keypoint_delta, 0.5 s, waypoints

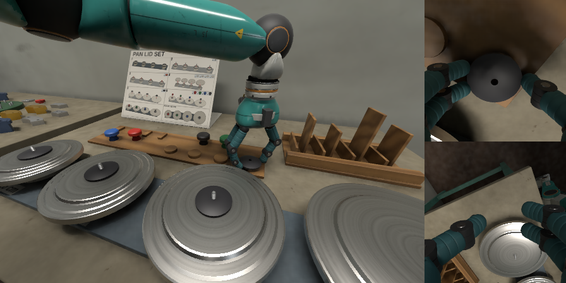R 470 -48 -46, 0 100 0, -64 0 -77, 33, tips 0 -17 145, 12 33 146, -12 33 146. L 92 213 299, 0 100 1, 98 0 20, 49, tips 0 34 146, 12 -32 147, -12 -32 147. Base. Head 19 29. Camera 233, 0 49 87, 100 0 0

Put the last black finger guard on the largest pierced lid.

Ri500501500m500500500 L500500500483500497517500504t500489497i500509498m500507498 B500500500 E499500
